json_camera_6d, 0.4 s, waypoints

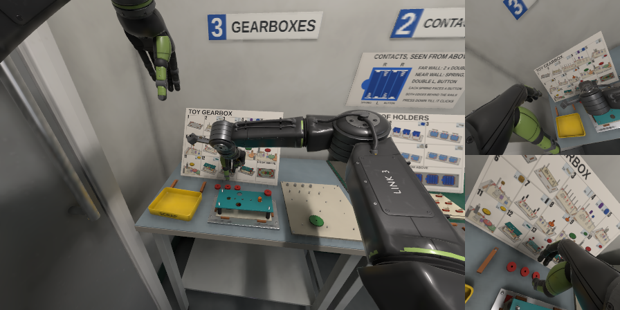R -11 68 627, 2 87 49, 25 -48 84, 33, tips 15 23 125, 24 71 125, 6 71 125, -10 40 66, -21 39 60. L -138 -143 366, 0 87 49, 10 49 -87, 96, tips 15 12 123, 21 -106 124, 4 -106 125, -13 -107 122, -28 -104 102. Base. Camera 445, 0 -87 -50
{"right": {"position": [-0.011, 0.068, 0.627], "rotation": [-0.968, -0.110, 0.227, 0.252, -0.481, 0.840], "gripper": 0.033, "thumb": [0.015, 0.023, 0.125], "index": [0.024, 0.071, 0.125], "middle": [0.006, 0.071, 0.125], "ring": [-0.010, 0.040, 0.066], "little": [-0.021, 0.039, 0.060]}, "left": {"position": [-0.138, -0.143, 0.366], "rotation": [0.995, -0.046, 0.084, 0.096, 0.488, -0.868], "gripper": 0.096, "thumb": [0.015, 0.012, 0.123], "index": [0.021, -0.106, 0.124], "middle": [0.004, -0.106, 0.125], "ring": [-0.013, -0.107, 0.122], "little": [-0.028, -0.104, 0.102]}, "base": [0.000, 0.000, 0.000]}

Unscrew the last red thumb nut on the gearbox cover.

{"right": {"position": [0.050, 0.070, 0.586], "rotation": [-0.599, -0.377, 0.707, 0.800, -0.309, 0.514], "gripper": 0.034, "thumb": [0.016, 0.023, 0.125], "index": [0.024, 0.071, 0.126], "middle": [0.006, 0.071, 0.125], "ring": [-0.010, 0.040, 0.066], "little": [-0.021, 0.039, 0.060]}, "left": {"position": [-0.138, -0.143, 0.366], "rotation": [0.995, -0.046, 0.084, 0.096, 0.488, -0.867], "gripper": 0.096, "thumb": [0.015, 0.012, 0.123], "index": [0.021, -0.106, 0.124], "middle": [0.004, -0.106, 0.125], "ring": [-0.013, -0.107, 0.122], "little": [-0.028, -0.104, 0.102]}, "base": [0.000, 0.000, 0.000]}
